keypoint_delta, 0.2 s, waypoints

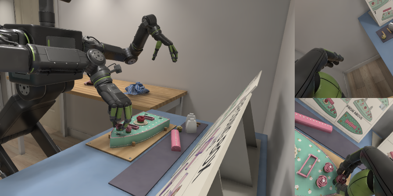R -77 251 626, 0 100 0, 83 0 -55, 14, tips 15 30 124, 24 59 125, 6 60 125, -10 43 56, -22 42 51. L 92 59 1130, 0 100 0, -92 0 39, 96, tips 15 12 123, 21 -106 124, 4 -106 125, -13 -107 122, -28 -104 102. Base. Camera 1104, 1 24 97, 100 -6 0

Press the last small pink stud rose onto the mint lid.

R500501500511500492488500508t502525491i498488496m499489495r500499500l501499500 L500500500 B500500500
